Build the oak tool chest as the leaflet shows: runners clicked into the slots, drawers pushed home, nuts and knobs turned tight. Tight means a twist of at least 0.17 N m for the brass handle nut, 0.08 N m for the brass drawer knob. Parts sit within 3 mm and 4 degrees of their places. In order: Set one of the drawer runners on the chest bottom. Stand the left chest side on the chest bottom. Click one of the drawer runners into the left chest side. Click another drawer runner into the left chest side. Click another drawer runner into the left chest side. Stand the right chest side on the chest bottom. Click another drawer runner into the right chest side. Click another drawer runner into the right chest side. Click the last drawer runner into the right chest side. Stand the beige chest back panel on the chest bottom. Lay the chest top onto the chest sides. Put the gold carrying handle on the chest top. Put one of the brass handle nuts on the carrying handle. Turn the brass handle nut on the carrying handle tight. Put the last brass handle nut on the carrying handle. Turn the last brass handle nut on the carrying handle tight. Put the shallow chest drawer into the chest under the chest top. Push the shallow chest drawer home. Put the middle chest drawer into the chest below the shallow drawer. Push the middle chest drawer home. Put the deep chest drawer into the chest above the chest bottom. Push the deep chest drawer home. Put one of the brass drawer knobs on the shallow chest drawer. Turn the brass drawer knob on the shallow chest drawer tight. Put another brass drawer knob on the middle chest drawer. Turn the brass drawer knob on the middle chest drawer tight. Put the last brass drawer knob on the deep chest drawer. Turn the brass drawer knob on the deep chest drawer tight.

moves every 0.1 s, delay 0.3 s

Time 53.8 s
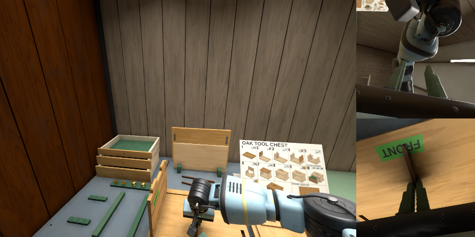C517 R522647357503597526401499516005e585575305 L522602314578454542450414499038e408617263 E496517

R500487500 L497500501497500496500
R500474500 L494500502494500492500
R499471500500499503500 L492499503492501489500
R498476500501499508500 L490499504490501487500
R498483501502499513500 L488499505489502486500
R497490502503499516500 L488500505489502485500
R497494502503499517500 L488500505489503485500
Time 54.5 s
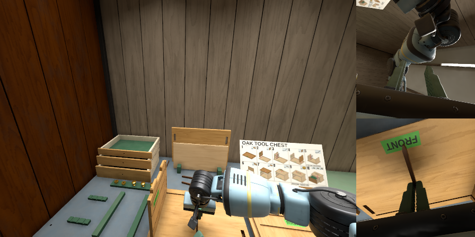C517 R522637357500596526401496515005e587571306 L520602315572448546439421507038e409619262 E496517

R496495502503499518500 L487499505490503485500
R496494502503498518500 L487499505490504485500
R495495502503498517500 L487500505490504485500
R495496502503499517500 L487500505491505486500
R494497501503499518500e515510488 L487500505491505486500
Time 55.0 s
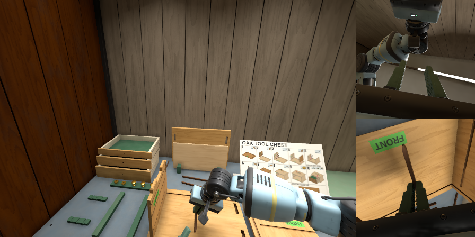C517 R520632358471591531407466512005e600573301 L513601317559440554421444524038e410621260 E496517

R493497501502499518500 L487500505491505485500
R492498500502499517500 L487500504492506485500
R490500499502499517500 L487501504492507485500
R488499498502499518500 L487501505492507485500
R485500497502499518500 L487501505492507486500
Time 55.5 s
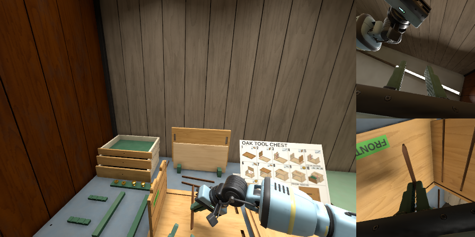C517 R517630359442575533423437508005e608579295 L506601320546435560412474540038e410622258 E496517

R482501496502499517500 L487501504492507486500
R478502494502499517500 L487500504492507485500
R475504492502499518500 L488501504492507485500
R470506490502500518500 L488501504492508486500
R466507490502501517500 L489500504492508486500e496498501
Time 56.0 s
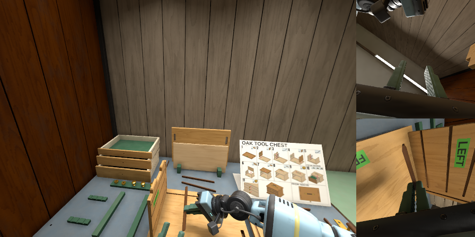C517 R508630357421551535447415505005e610589289 L498602322536433564416505553038e410622257 E496517

R467508496502502516500 L489500505493508486500
R472510504501503514500 L489501504493508486500
R485510514500502508500 L489501504493508486500
R496509520500501503500 L490501503492509485500
R501506515 L491501504492509485500
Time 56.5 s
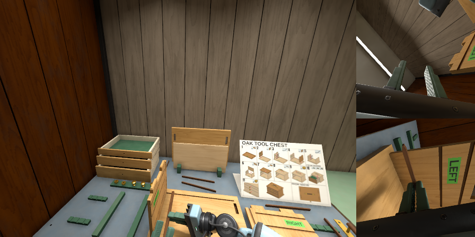C517 R492634354410523537477403503005e599609282 L492602324528433569430535562038e408622257 E496517

L491502504493508486500
L492501503493508486500
L492501503493508486500
L492501503493508486500
L493502503493508487500
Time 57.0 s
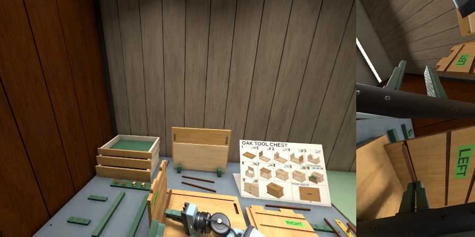C517 R489637360409518538482402503005e588617280 L487603326521437574454560565038e406622255 E496517

L496501502495505492500
hold
hold
hold
L497501501497503494500
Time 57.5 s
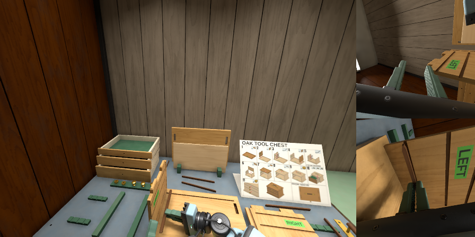C517 R489637360409518538482402503005e588616280 L484603327518441579476575562038e405622254 E496517

L495501502494507487500
L494501503493508485500e496498500
L494501503492508486500e496498500
L494501503492507486500e496499498
L495502502492507485500e497500497
L495501502492507485500
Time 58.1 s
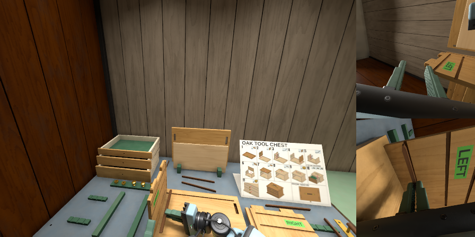C517 R489637360409518538482402503005e588616280 L482604328515444582492582557038e404622253 E496517

L496502502492507485500
L496502502492507485500
L496502502492507486500
L497502502492506486500
L497502502491506485500
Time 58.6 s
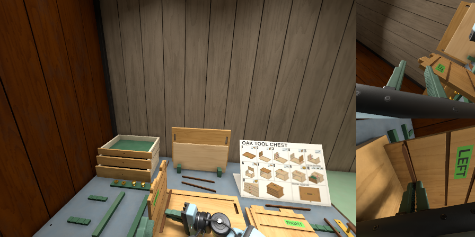C517 R489637360409518538482402503005e588616280 L479604329512453588523587543038e402621252 E496517

L498501501491506485500
L498502501492505485500e497499499
L498503501491505485500
L498502502491505485500
L498502501491504485500
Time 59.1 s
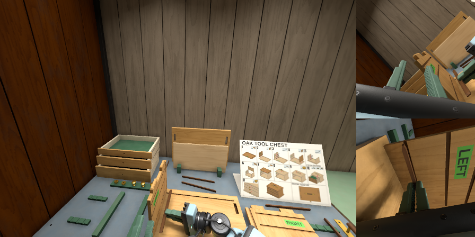C517 R489637360409518538482402503005e588616280 L477605330511464593552582525038e400622249 E496517

L498502501491504486500
L499502501490504486500
L499502501490503485500
L500502501490503485500
L500502501490503485500
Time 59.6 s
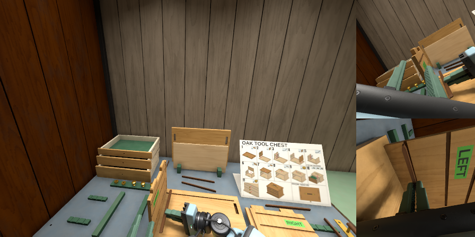C517 R489637360409518538482402503005e588616280 L476607331511477597575566507038e399622248 E496517

L499502501490502485500e500500501
L499502500490501485500
L500502500490501486500
L500502500489501486500
L500503501489500486500
